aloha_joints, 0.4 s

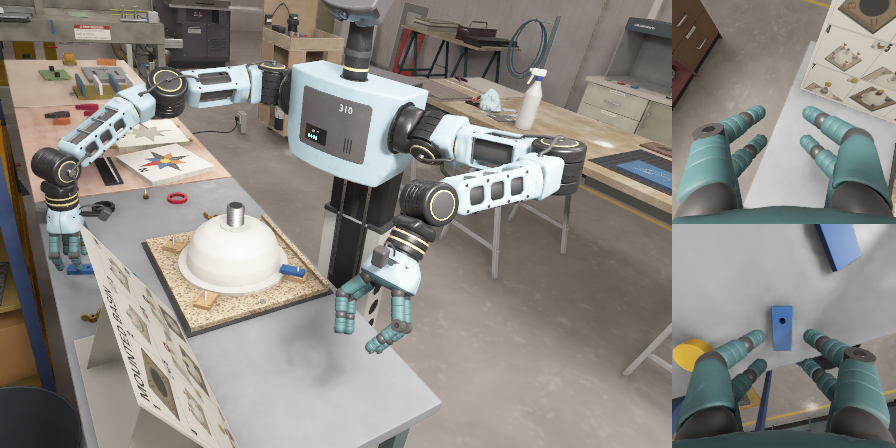R joints 90 28 -125 43 -63 68 141, 613 -321 42, 0 0 -100, 67 74 0, 39, tips 19 -27 131, 19 28 131, -19 28 131, -19 -28 131. L joints -37 103 36 110 -102 52 -55, 555 383 231, 61 -1 -79, -1 -100 0, 38, tips 18 27 131, 19 -27 131, -19 -27 131, -19 27 130. Torso joints 773. Base. Camera 1037 600 712, -74 -45 -50, -57 81 13
[-0.646, 1.792, 0.628, 1.928, -1.780, 0.905, -0.959, 0.34, 0.018, 0.027, 0.131, 0.019, -0.027, 0.131, -0.019, -0.027, 0.131, -0.019, 0.027, 0.130, 1.578, 0.485, -2.173, 0.746, -1.106, 1.180, 2.470, 0.35, 0.019, -0.027, 0.131, 0.019, 0.028, 0.131, -0.019, 0.028, 0.131, -0.019, -0.028, 0.131, 0.773, 0.000, 0.000, 0.000]

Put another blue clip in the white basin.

[-0.647, 1.793, 0.628, 1.927, -1.779, 0.904, -0.959, 0.34, 0.018, 0.027, 0.130, 0.019, -0.027, 0.131, -0.019, -0.027, 0.130, -0.019, 0.027, 0.131, 1.564, 0.515, -2.188, 0.842, -1.127, 1.112, 2.533, 0.31, 0.019, -0.025, 0.131, 0.019, 0.026, 0.131, -0.019, 0.025, 0.131, -0.019, -0.026, 0.131, 0.773, 0.000, 0.000, 0.000]
